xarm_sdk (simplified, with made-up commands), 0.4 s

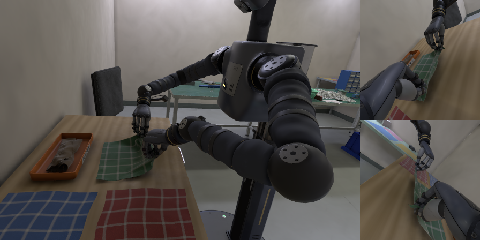R 432 -110 865, 3 34 -94, 7 94 34, 0, tips 14 37 125, 21 50 126, 5 53 128, -13 48 122, -28 49 110. L 399 94 885, 13 -27 -95, -70 65 -28, 0, tips 14 -39 125, 21 -50 125, 4 -46 125, -13 -47 121, -28 -49 109. Base. Camera 459 771 1279, -19 -91 -36, -98 16 9
right.set_servo_cartesian([431.8, -110.3, 864.6, 159.9, 0.2, 175.6])
right.set_gripper_position(0)
right.move_thumb(14.3, 37.1, 124.9)
right.move_index(21.3, 50.1, 125.5)
right.move_middle(4.7, 52.8, 127.7)
right.move_ring(-12.6, 47.8, 122.4)
right.move_little(-27.9, 48.8, 109.6)
left.set_servo_cartesian([399.2, 93.6, 885.3, -163.8, -6.2, -134.6])
left.set_gripper_position(0)
left.move_thumb(14.4, -38.5, 124.9)
left.move_index(21.3, -50.0, 125.4)
left.move_middle(3.7, -46.1, 125.0)
left.move_ring(-12.8, -47.2, 121.2)
left.move_little(-27.5, -48.7, 109.3)
base.move(0.0, 0.0, 0.0)

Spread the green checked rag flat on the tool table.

right.set_servo_cartesian([407.6, -110.5, 846.6, 163.5, 0.0, 175.8])
right.set_gripper_position(4)
right.move_thumb(16.7, 54.3, 118.7)
right.move_index(19.6, 40.6, 121.8)
right.move_middle(4.4, 43.9, 123.2)
right.move_ring(-12.4, 47.5, 121.8)
right.move_little(-27.5, 49.2, 109.6)
left.set_servo_cartesian([372.1, 95.0, 858.5, -165.8, -4.5, -134.0])
left.move_thumb(16.6, -55.6, 118.9)
left.move_index(20.4, -38.7, 121.8)
left.move_middle(4.3, -42.8, 123.6)
left.move_ring(-12.8, -47.5, 121.6)
left.move_little(-27.5, -49.6, 109.2)
base.move(-0.1, 0.0, 0.0)
